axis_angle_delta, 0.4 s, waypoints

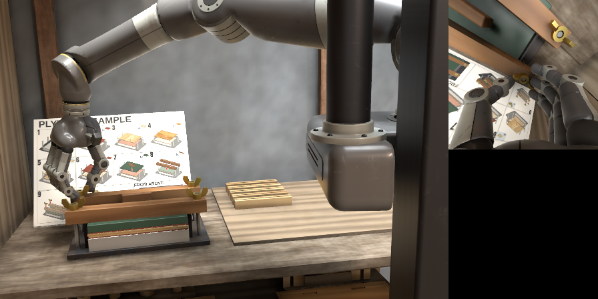R 440 693 951, 6 9 -99, -70 72 3, 31, tips 0 -29 177, 30 23 178, 0 25 179, -30 23 178. Base. Camera -628 272 1265, 98 6 -21, 6 -100 -3

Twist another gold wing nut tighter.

position: -0.4 0.0 0.0; rotation: 0.05 0.11 -0.99 47.3; gripper: 2.2; thumb: 0.0 0.6 -0.2; index: 0.0 0.0 0.0; middle: 0.0 -0.3 -0.1; ring: 0.0 0.0 0.0
base: 0.1 0.0 -0.2
